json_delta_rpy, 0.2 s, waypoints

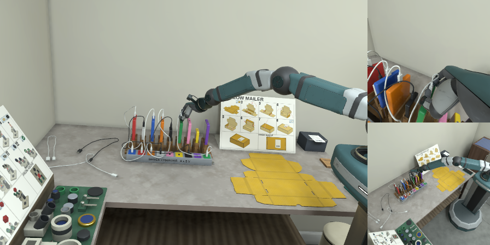R 582 -644 171, 52 -1 -85, 6 -100 5, 0, tips 22 41 102, 18 60 108, 7 45 63. Base. Camera 695 742 707, -9 -93 -37, -99 6 10

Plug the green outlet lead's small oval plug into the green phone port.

{"arm": {"position": {"x": -1.1, "y": 2.4, "z": -10.5}, "rotation": {"roll": 0.5, "pitch": -0.4, "yaw": -0.7}, "thumb": {"thumb_x": -1.0, "thumb_y": 20.1, "thumb_z": -11.0}, "index": {"index_x": 6.6, "index_y": -26.8, "index_z": -20.2}, "middle": {"middle_x": 0.0, "middle_y": 0.0, "middle_z": 0.1}}}
